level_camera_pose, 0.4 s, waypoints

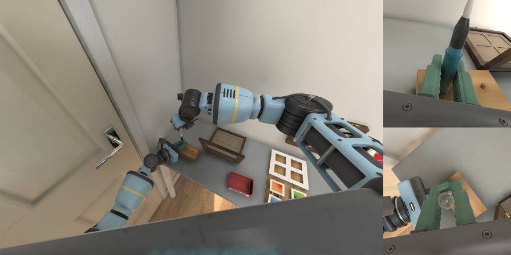R -52 434 435, -26 90 34, 81 1 59, 17. L -42 563 443, 69 18 70, 72 -1 -70, 16. Base. Head -8 45. Camera 629, 0 71 71, 100 0 0
R487609359474590534581501559017 L490641361569518570572499430016 B500500500 E500500

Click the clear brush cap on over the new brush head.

R487614359474590534581501559000 L490641361569518570572499430008
